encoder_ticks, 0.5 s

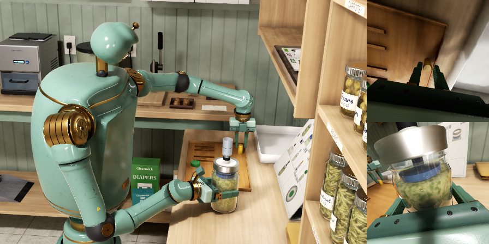R joints 23 5 -56 95 -26 -25 -127, 489 128 79, 75 65 -10, 66 -75 0, 98. L joints 69 70 -72 66 113 -91 -57, 470 583 49, 1 -1 -100, 98 22 1, 28. Torso joints 303. Base. Camera 710 -1368 901, -23 90 -36, 96 26 3
2313,2107,1413,3130,1757,1762,603,98,2836,2850,1224,2793,3333,1016,1404,28,303,0,0,2048

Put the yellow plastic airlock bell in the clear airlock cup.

2313,2107,1413,3131,1757,1761,603,88,2834,2853,1223,2801,3327,1020,1409,16,303,0,0,2048
